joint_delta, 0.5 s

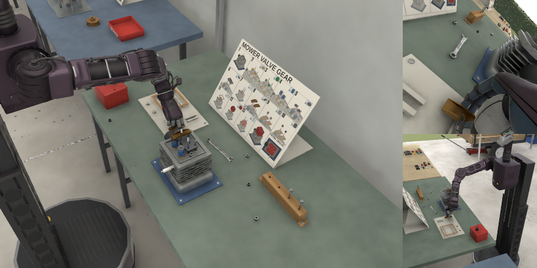R joints 82 3 -136 67 86 -79 161, 502 -100 27, 1 0 -100, -1 -100 0, 15, tips 13 25 104, 20 52 105, 6 53 105, -8 34 52, -17 33 47. Torso joints 736. Base. Camera 7 -1100 1080, 37 61 -70, 86 -51 1

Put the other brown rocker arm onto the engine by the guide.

R530513510539505485508486t501511496i499494498m499494498r500500497l500500497 B500500500
